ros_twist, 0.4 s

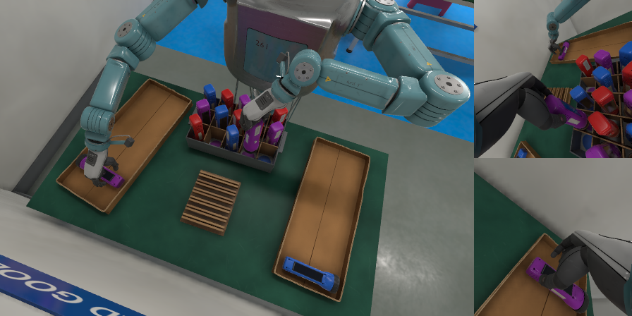R 676 -390 852, 0 0 -100, 99 -17 0, 29, tips 15 16 124, 15 78 125, 6 44 74. L 415 22 1033, -2 2 -100, -73 68 3, 22, tips 16 -21 124, 15 -71 125, 7 -45 63. Base. Camera 777 69 1642, -37 -9 -93, -34 94 5

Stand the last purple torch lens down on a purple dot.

right_twist: {linear: {x: 0.002, y: 0.001, z: -0.069}, angular: {x: 0.00, y: 0.00, z: -0.03}}
right_gripper: {position: 0.029}
right_thumb: {thumb_x: 0.000, thumb_y: 0.000, thumb_z: 0.000}
right_index: {index_x: 0.000, index_y: 0.000, index_z: 0.000}
right_middle: {middle_x: 0.000, middle_y: 0.000, middle_z: 0.000}
left_twist: {linear: {x: 0.000, y: 0.000, z: 0.000}, angular: {x: 0.00, y: 0.00, z: 0.00}}
left_gripper: {position: 0.007}
left_thumb: {thumb_x: 0.000, thumb_y: 0.000, thumb_z: 0.000}
left_index: {index_x: 0.000, index_y: 0.000, index_z: 0.000}
left_middle: {middle_x: 0.000, middle_y: 0.000, middle_z: 0.000}
cmd_vel: {linear: {x: 0.000, y: 0.000}, angular: {z: 0.000}}
